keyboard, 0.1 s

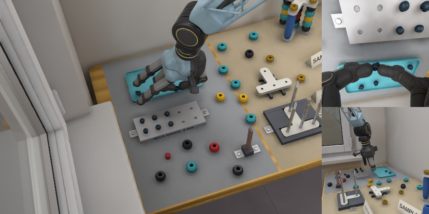R -22 886 769, -18 97 17, -97 -15 -21, 8, tips 0 -17 158, 30 110 168, 0 14 160, -30 110 168. Base. Camera 1715, -6 78 62, 100 8 0

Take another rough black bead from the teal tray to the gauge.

> d11 f2 s15 q6 x8
